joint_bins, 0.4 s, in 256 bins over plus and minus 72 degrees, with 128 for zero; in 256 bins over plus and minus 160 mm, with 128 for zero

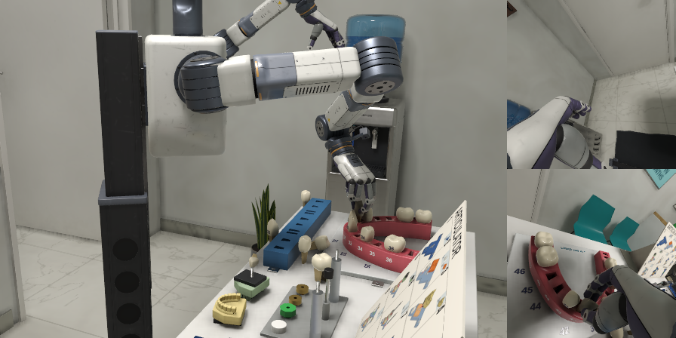R joints 99 12 -123 105 -101 93 -16, 474 -105 95, 1 -1 -100, 33 -95 1, 15, tips 15 32 124, 24 62 125, 7 62 125, -10 42 58, -22 42 52. L joints 104 67 -66 102 -98 94 -147, 525 361 455, 0 0 -100, -100 0 0, 96, tips 15 12 123, 21 -106 124, 4 -106 125, -13 -107 122, -28 -104 102. Torso joints 700. Base. Camera -59 -1246 534, 21 94 -27, 98 -21 2

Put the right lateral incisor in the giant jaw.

122 129 131 126 123 131 128 1 128 128 128 128 128 128 128 128 128 128 128 128 128 128 128 128 128 128 128 128 128 128 255 128 128 128 128 128 128 128 128 128 128 128 128 128 128 128 128 128 128 128
